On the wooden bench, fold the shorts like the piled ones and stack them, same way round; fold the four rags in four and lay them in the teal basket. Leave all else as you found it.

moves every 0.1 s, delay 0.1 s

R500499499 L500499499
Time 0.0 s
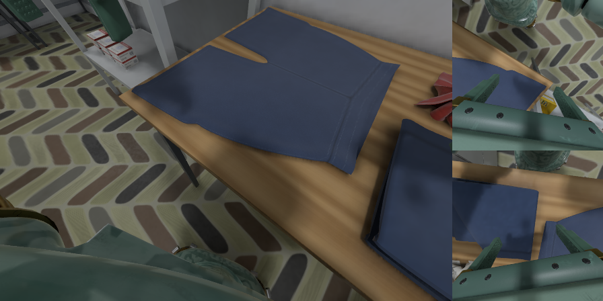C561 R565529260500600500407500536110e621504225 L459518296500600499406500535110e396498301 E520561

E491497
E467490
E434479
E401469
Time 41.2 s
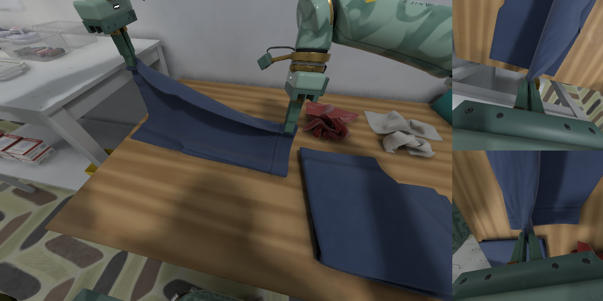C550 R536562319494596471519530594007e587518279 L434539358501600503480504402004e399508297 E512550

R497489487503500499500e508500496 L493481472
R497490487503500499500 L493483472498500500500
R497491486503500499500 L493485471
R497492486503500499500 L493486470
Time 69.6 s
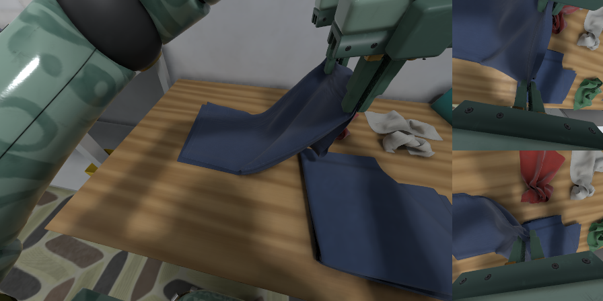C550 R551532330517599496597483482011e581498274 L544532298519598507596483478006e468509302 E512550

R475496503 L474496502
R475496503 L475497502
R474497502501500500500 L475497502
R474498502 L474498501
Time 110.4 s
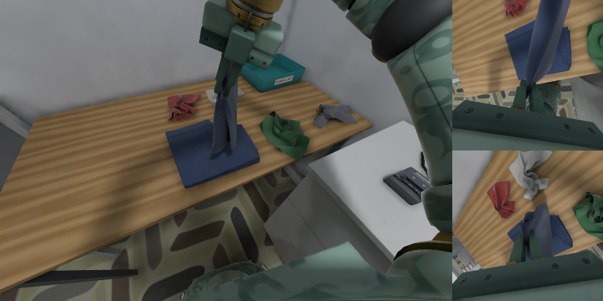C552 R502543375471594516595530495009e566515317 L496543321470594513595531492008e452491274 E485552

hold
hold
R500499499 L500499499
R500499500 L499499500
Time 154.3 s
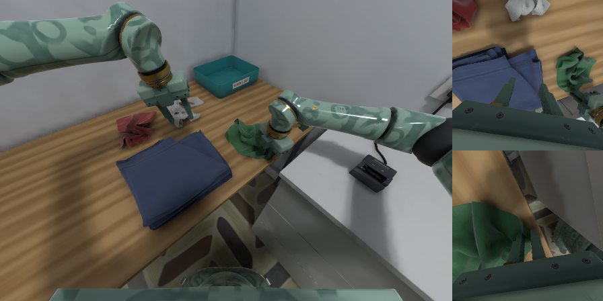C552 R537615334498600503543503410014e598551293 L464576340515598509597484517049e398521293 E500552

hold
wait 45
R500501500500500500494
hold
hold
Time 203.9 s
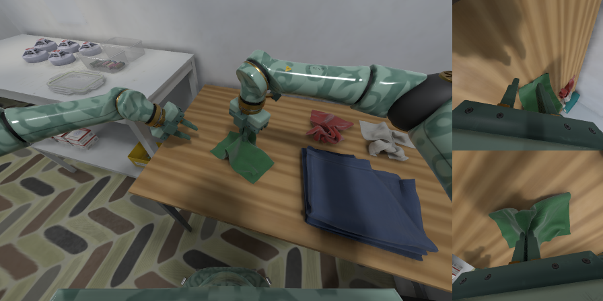C552 R513592337495600505567507426003e581536302 L467600349560576526566435539035e384546284 E500552

R500469499503502503500
R500467500503501503500
R499465500503501503500
R500465500503502503500
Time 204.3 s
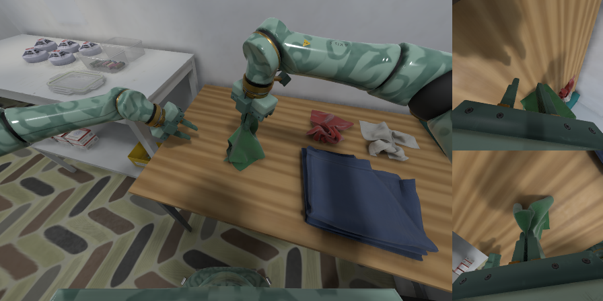C552 R513578337490599510565514425003e584530301 L467600349560576526566435539035e384546284 E500552

R500464500503502504500
R500470499502502503500
R500478499
R500489500501500501500
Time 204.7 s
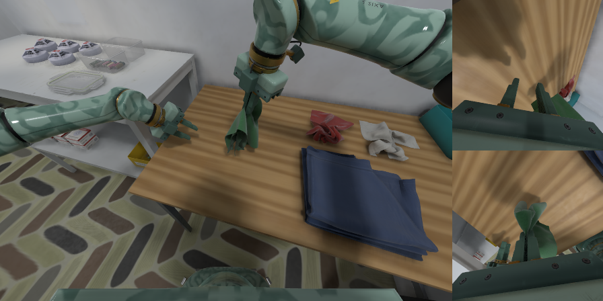C552 R513564337486598514562520424003e586523299 L467600349560576526566435539035e384546284 E500552

hold
R500500500
hold
hold
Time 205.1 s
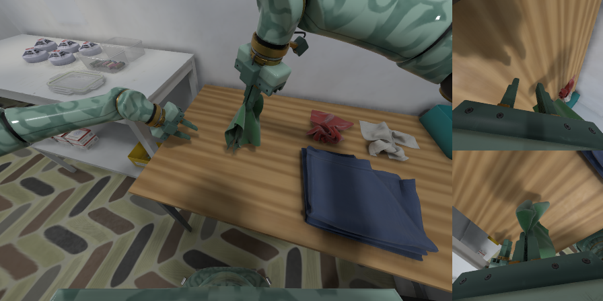C552 R513561337485598515562521424003e586521299 L467600349560576526566435539035e384546284 E500552

hold
hold
hold
R500499499
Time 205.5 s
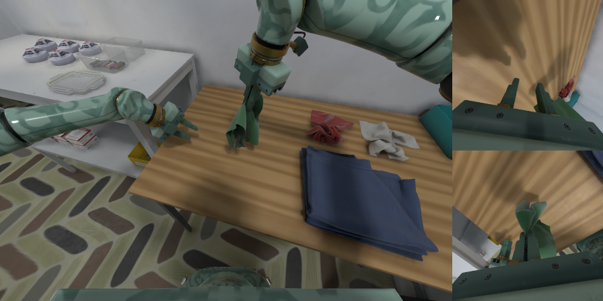C552 R512561337485598515562521424003e586521299 L467600349560576526566435539035e384546284 E500552

hold
hold
hold
hold
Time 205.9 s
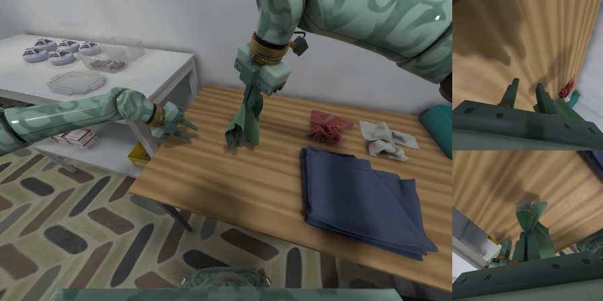C552 R512561337485598515562521424003e586521299 L467600349560576526566435539035e385546284 E500552

hold
hold
hold
hold
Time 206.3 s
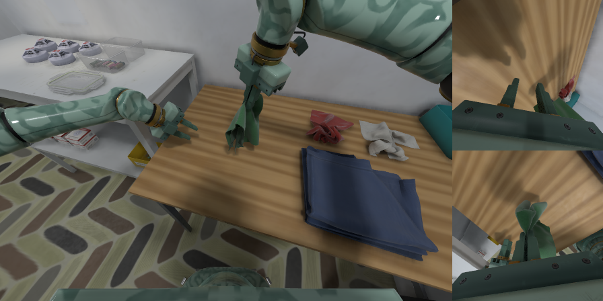C552 R512561337485598515562521424003e586521299 L467600349560576526566435539035e385546284 E500552

hold
hold
hold
hold
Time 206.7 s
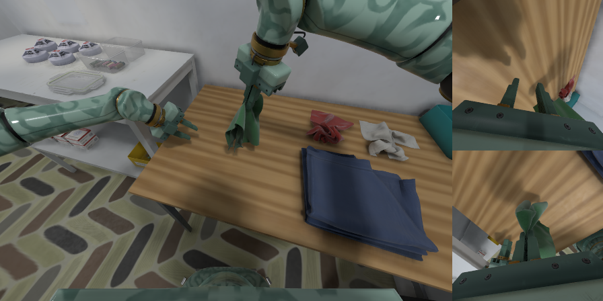C552 R512561337485598515562521424003e586521299 L467600349560576526566435539035e385546284 E500552

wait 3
R509495501501502500500
R519489502503504499500
R530483504504506499500
R537479505505507498500
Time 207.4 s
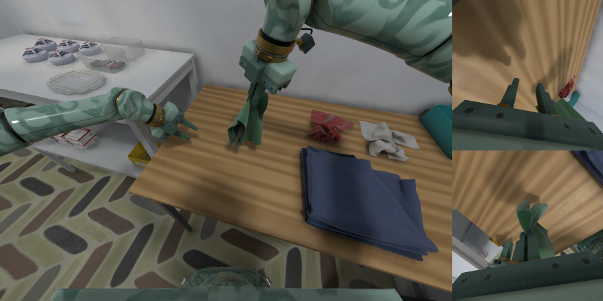C552 R516559337486598517560522423003e589520297 L467600349560576526566435539035e385546284 E500552

R541479506506508498500
R542481506506508497500
R542483505506508497500
R541486505506508498500
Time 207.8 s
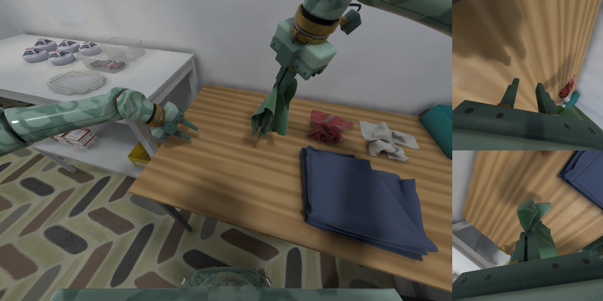C552 R536550340492596528550528418003e602515288 L467600349560576526566435539035e384546284 E500552

R542490505506508498500
R543492506506508498500
R544494506506508499500
R545495506506508500500
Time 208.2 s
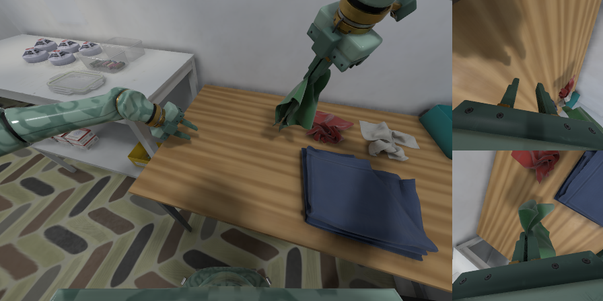C552 R552546343498593536542533416003e610515282 L467600349560576526565435539035e384546284 E500552

R544496506506507500500
R545496506506507499500
R544496506506508499500
R545496506507508499500
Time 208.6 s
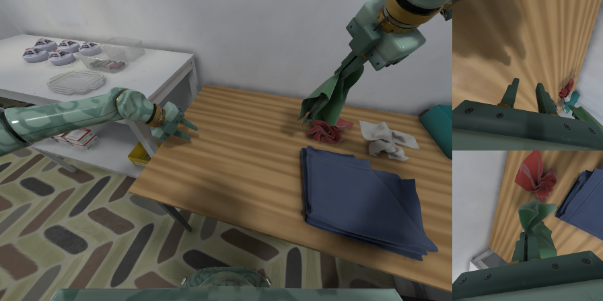C552 R572544346502590544533541415003e619518273 L467600349560576526566435539035e384546284 E500552

R545497505506507499500
R545497505506507500500e513506479
R546497504507508500500
R546498502507508499500
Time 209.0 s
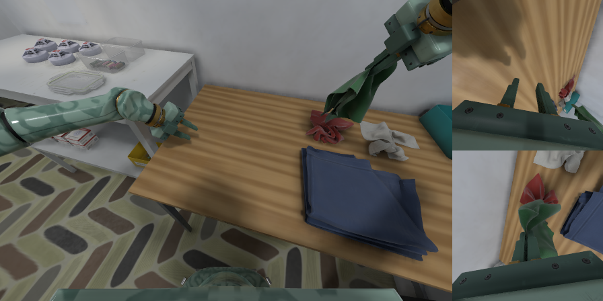C552 R592543348508585551524548416003e626522264 L467600349560576526566435539035e384546284 E500552

R545498501506508499500
R544498500506507500500
R544499498506507500500
R544500497506507501500
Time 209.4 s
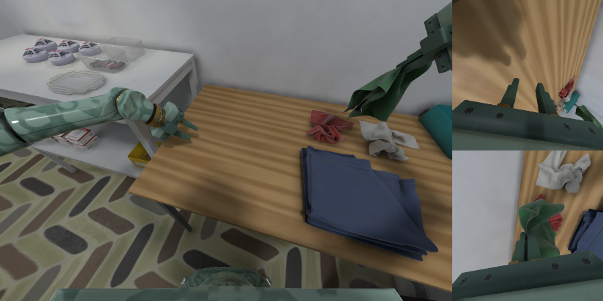C552 R612543349515580558515556418003e631526255 L467600349560576526566435539035e384546284 E500552

R544500496506506501500
R544500496506506501500
R544501495506506502500
R545501495506506502500
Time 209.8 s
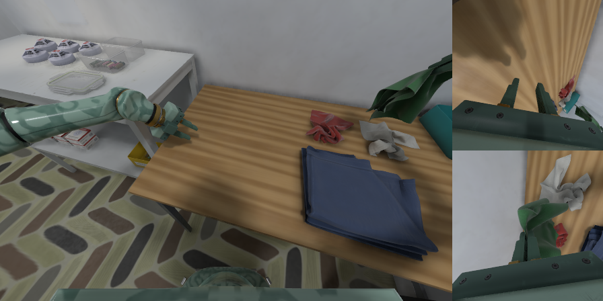C552 R631543348519575563506563423003e634530248 L467600349560576526566435539035e384546284 E500552

R545501495506506501500
R545502494506506501500
R545503494506506502500
R546503493506506502500
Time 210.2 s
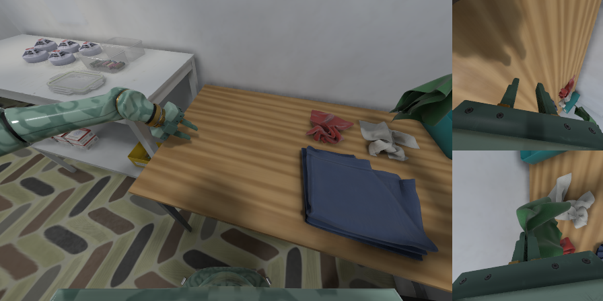C552 R651544346523570567498569428003e636532241 L467600349560576526566435539035e384546284 E500552

R545503492506506501500
R544504491505506501500
R544504490505506501500
R544504490506506501500
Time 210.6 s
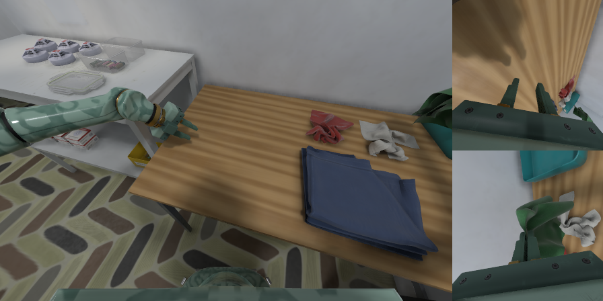C552 R671546343527566571490575434003e636534238 L467600349560576526566435539035e384546284 E500552

R536503491505505501500
R525502493503503501500
R512501496
R503500499501501500500
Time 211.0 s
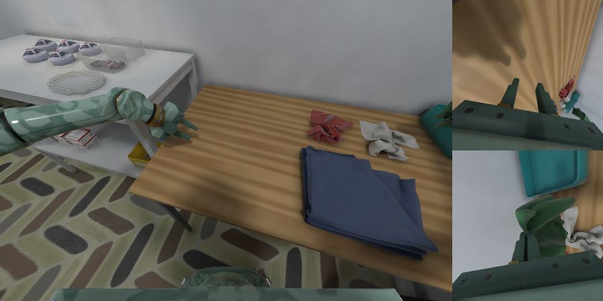C552 R687548339530561573484579440003e636534238 L467600349560576526566435539035e384546284 E500552

R500499499
R500499499
hold
B501494501
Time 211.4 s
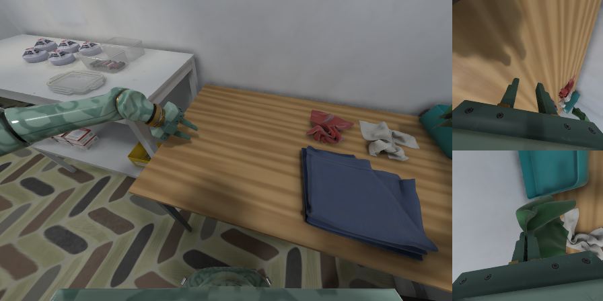C552 R688548339531561573484579441003e636534238 L467600349560576526566435539035e384546284 E500552

B502484503
B503472506
B504461508
B505453510
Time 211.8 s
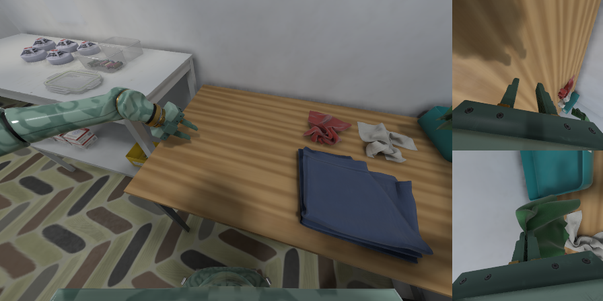C552 R688548339531561573484579441003e637534238 L467600349560576526565435539035e385546284 E500552

B505449511
B506447511
B506448511
B505452510
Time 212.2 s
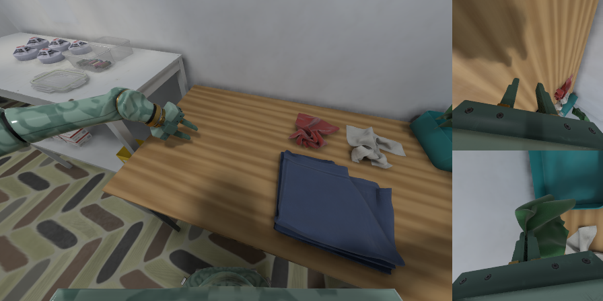C552 R687548339531561573484579441003e636534238 L467600349560576526566435539035e385546284 E500552

B504458509
B504468507
B503478504
L498500500
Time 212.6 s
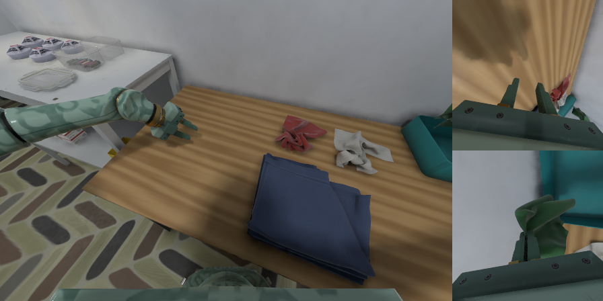C552 R687548339531561573484579441003e637534238 L467600349559576526566435539035e385546284 E500552

hold
hold
hold
hold
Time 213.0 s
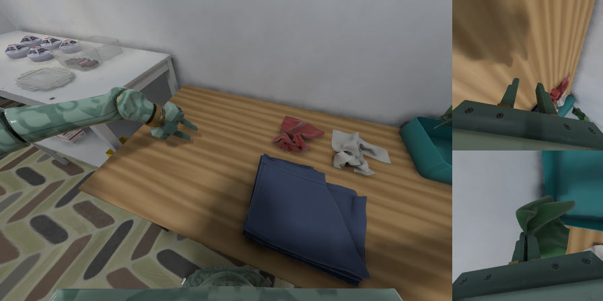C552 R687548339531561573484579441003e637534238 L467600349560576526565435539035e385546284 E500552

hold
hold
hold
hold
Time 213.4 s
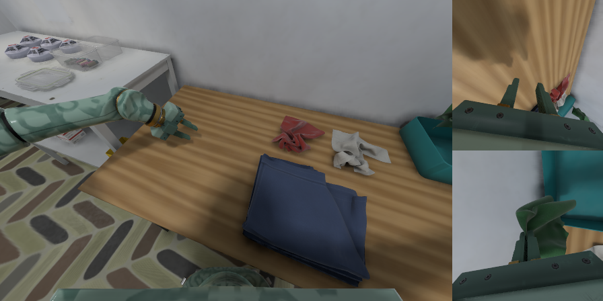C552 R687548339531561573484579441003e636534238 L467600349560576526566435539035e385546284 E500552

E499500
E487498
E461493
E428486
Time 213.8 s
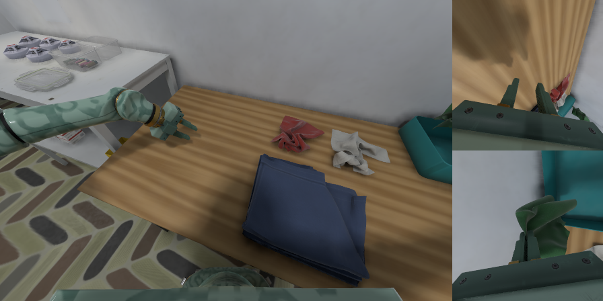C552 R686548341530561573484579441003e636534239 L466600348559576527565435540035e384546282 E499552

E397480
E375476
E368475
E377476
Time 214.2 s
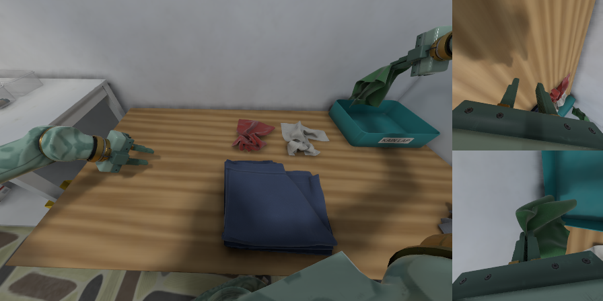C547 R619550412495561579512579440003e618536298 L417602321541576550541435564035e373547226 E473547

E400481
E434487
hold
hold
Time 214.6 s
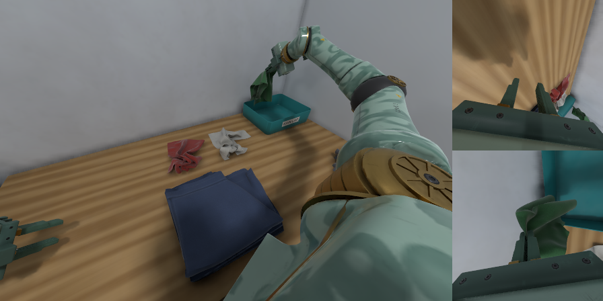C543 R540551443465561571534579449003e583538338 L389604282519576562513435575035e384549177 E451543

hold
hold
hold
hold
R504499501501503501500
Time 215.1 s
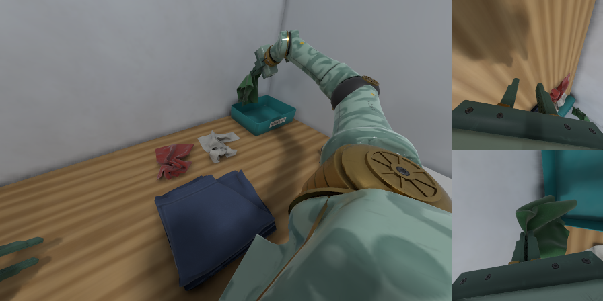C542 R530552444461561569537579451003e578538342 L386604277516576563510435576035e387549172 E448542

R508499504501507502500
R512499506502511503500
R515499508503514504500
R516500509503515505500
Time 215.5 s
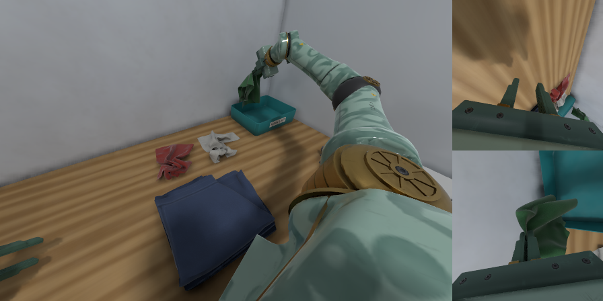C542 R533552446467559574530581449003e579538341 L386604277516576563510435576035e387549172 E448542

R516500509502516505500
R516500509502516504500
R516500509503515504500
R517500508503515504500
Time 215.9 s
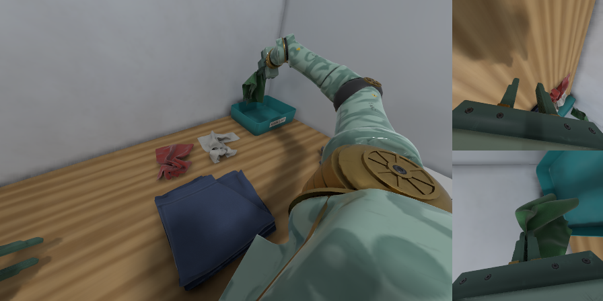C542 R540552450481555582512584446003e579539341 L386604277516576563510435576035e387549172 E448542

R517500508502516505500
R516500508502516505500
R516500508503515504500
R518500508503516503500
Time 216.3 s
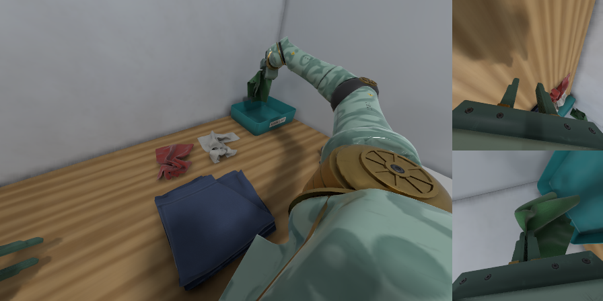C542 R547552454497551586494586449003e578539342 L386604277516576563510435576035e387549172 E448542

R519500507503516502500
R520500506503516501500
R522501506503516500500
R524502505503516500500
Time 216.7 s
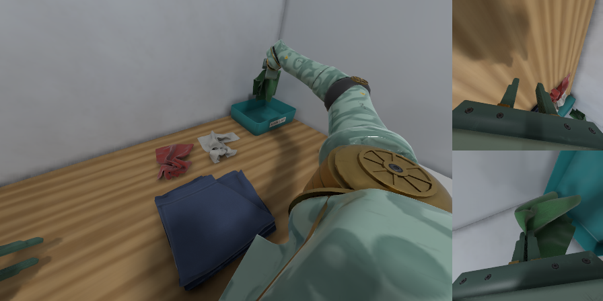C542 R555553457516548586479587456003e574539344 L386604277516576563510435576035e387549172 E448542

R524503504503516501500e489495505 Le500500500
R522504504503516501500e487490505
R522502503504516501500e485490507
R519503502504516501500e481492507
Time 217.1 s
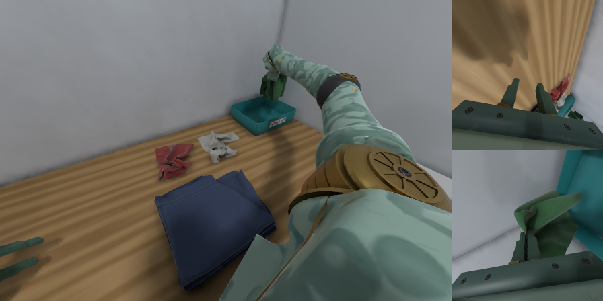C542 R565555460537544582469589466003e569537346 L386604277516576563510435576035e387549172 E448542

R515503502503516501500
R510504501503515500500
R506507500502512500500
R502512499501508500500
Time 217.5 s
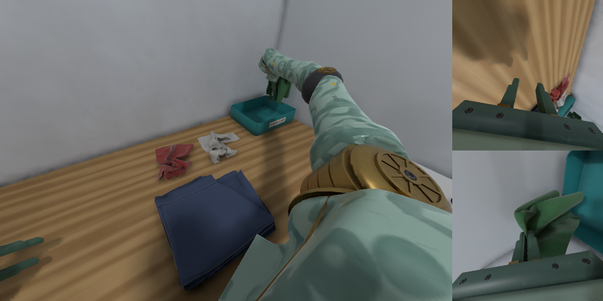C542 R571556461555541573462590479003e558535350 L386604277516576563510435576035e387549172 E448542

R501518499
R500525499500502501500
R501529500500502501500
R500526500
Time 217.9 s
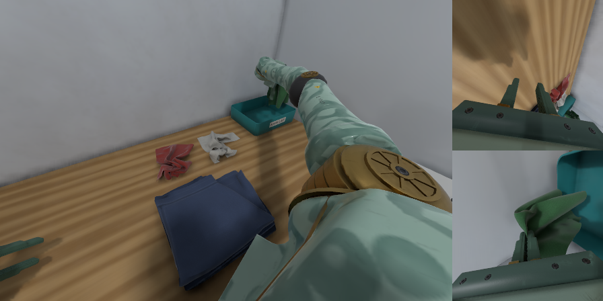C542 R572564461560540569460590483003e552539351 L386604277516576563510435576035e387549172 E448542

R499519499
R500509499
hold
hold
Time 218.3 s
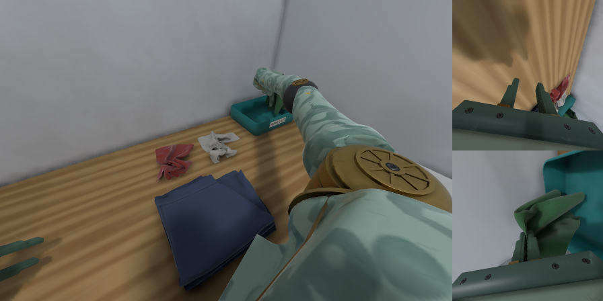C542 R572573461561540569460590483003e550543352 L386604277516576563510435576035e387549172 E448542

hold
R501499499
hold
hold
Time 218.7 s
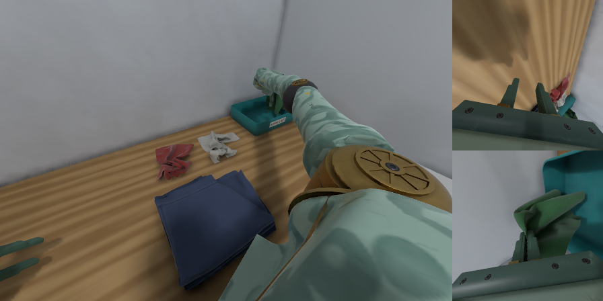C542 R572573461561540568460590483003e550543352 L386604277516576563510435576035e387549172 E448542

hold
hold
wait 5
R497503498500501501500
R494508495499501502500
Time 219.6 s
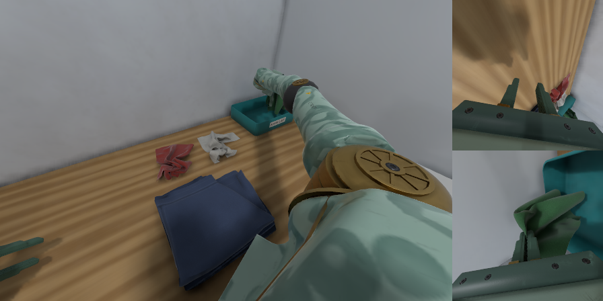C542 R572573460561540568460590483003e550543352 L386604277516576563510435576035e387549172 E448542

R491513492498501504500
R489515490497501505500
R487516489496501506500
R487516489495501506500
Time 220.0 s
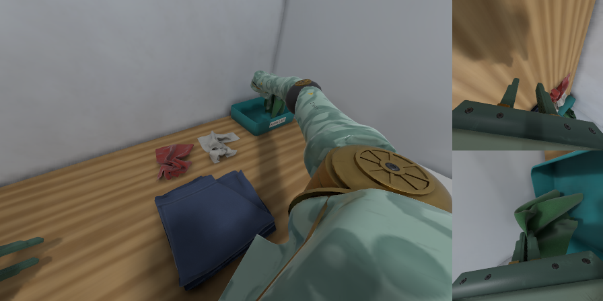C542 R567579457559546566454587481003e553543351 L386604277516576563510435576035e387549172 E448542

R487516489495501507500
R486516489495501508500
R486516489495501508500
R486516488494501508500
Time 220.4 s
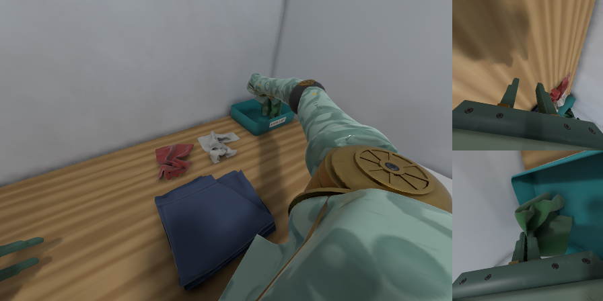C542 R561586453555557562445580475003e554543351 L386604277516576563510435576035e387549172 E448542

R487515489494501508500
R487516489494500509500
R487516489494500509500
R487515488494500509500
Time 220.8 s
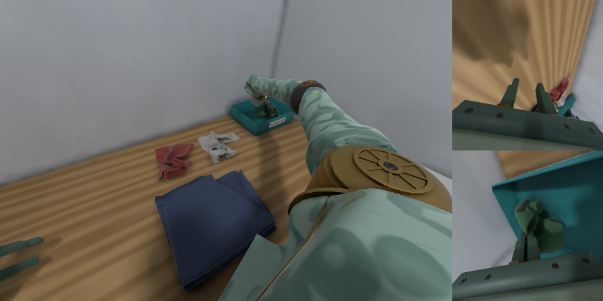C542 R555594448547568556436570469003e556544351 L386604277516576563510435576035e387549172 E448542

R486515489494500509500
R486516489494500510500
R486516489493500511500
R486515489493499512500
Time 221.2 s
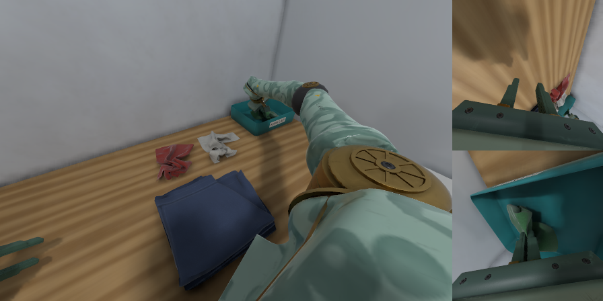C542 R549600444539577550428559464003e556544350 L386604277516576563510435576035e387549172 E448542

R487515489493499512500
R487515489493499511500
R490512491494499509500
R493508494496499507500
